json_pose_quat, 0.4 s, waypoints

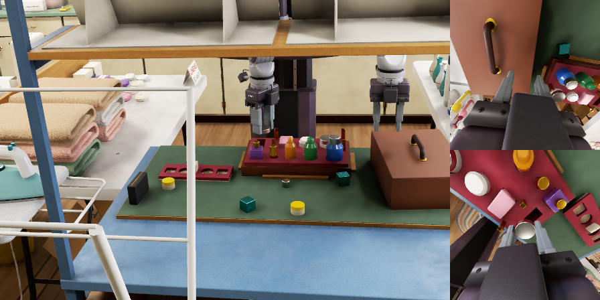R 367 -17 111, 0 -1 -100, 82 -57 1, 41. L 466 322 158, 0 0 -100, -1 -100 0, 45. Base. Camera 1955 171 750, -90 -17 -40, -16 98 -6
{"right": {"position": [0.367, -0.017, 0.111], "rotation": [0.004, 0.885, 0.466, 0.001], "gripper": 0.041}, "left": {"position": [0.466, 0.322, 0.158], "rotation": [0.002, 1.000, -0.003, -0.002], "gripper": 0.045}, "base": [0.000, 0.000, 0.000]}

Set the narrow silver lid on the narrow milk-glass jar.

{"right": {"position": [0.361, 0.073, 0.109], "rotation": [-0.002, 0.871, 0.491, 0.000], "gripper": 0.031}, "left": {"rotation": [0.002, 1.000, -0.003, -0.001]}}
